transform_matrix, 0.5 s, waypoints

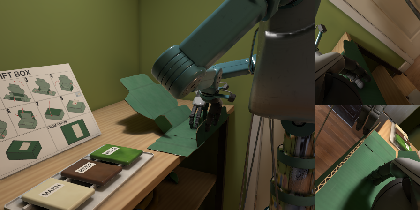R 403 -89 814, 0 4 -100, -14 99 3, 96, tips 15 -14 122, 21 106 124, 4 107 125. L 287 42 861, 15 1 -99, -19 98 -2, 62, tips 15 -8 125, 22 -86 125, 3 -85 125. Base. Camera -160 946 1181, 59 -77 -24, -80 -61 0
right matrix: -0.990 -0.139 0.004 0.403 -0.139 0.990 0.036 -0.089 -0.009 0.035 -0.999 0.814; gripper: 0.096; thumb: 0.015 -0.014 0.122; index: 0.021 0.106 0.124; middle: 0.004 0.107 0.125
left matrix: -0.969 -0.191 0.155 0.287 -0.192 0.981 0.014 0.042 -0.155 -0.016 -0.988 0.861; gripper: 0.062; thumb: 0.015 -0.008 0.125; index: 0.022 -0.086 0.125; middle: 0.003 -0.085 0.125
base: 0.000 0.000 0.000

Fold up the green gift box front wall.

right matrix: -0.990 -0.141 -0.004 0.401 -0.141 0.990 0.005 -0.091 0.004 0.006 -1.000 0.800; gripper: 0.090; thumb: 0.013 -0.008 0.124; middle: 0.003 0.106 0.126
left matrix: -0.975 -0.206 0.087 0.317 -0.206 0.979 0.014 0.045 -0.088 -0.004 -0.996 0.851; gripper: 0.064; thumb: 0.015 -0.008 0.124; index: 0.021 -0.085 0.125; middle: 0.002 -0.089 0.125
